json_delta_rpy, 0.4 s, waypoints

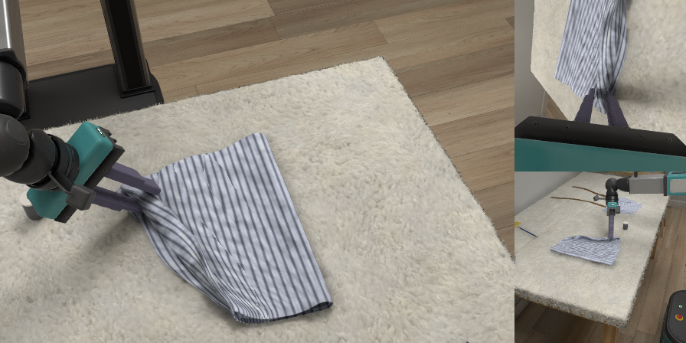R 657 123 29, -19 54 -82, 27 -77 -58, 26. Camera 1272 126 800, -61 17 -77, 29 96 -2

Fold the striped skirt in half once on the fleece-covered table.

{"arm": {"position": {"x": 1.2, "y": -3.3, "z": 4.9}, "grip": 0.20}}
